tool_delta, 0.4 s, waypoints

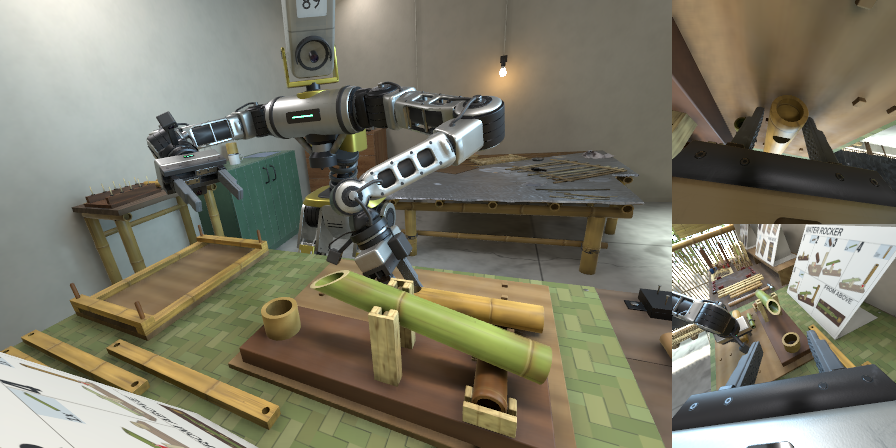R -215 119 513, 62 41 -67, -73 0 -68, 62. L 97 330 473, 44 86 -23, 46 0 89, 54. Base. Camera 358, -4 35 94, 99 12 0

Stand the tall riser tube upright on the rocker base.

R500500500 L500500500499500499446 B500500500
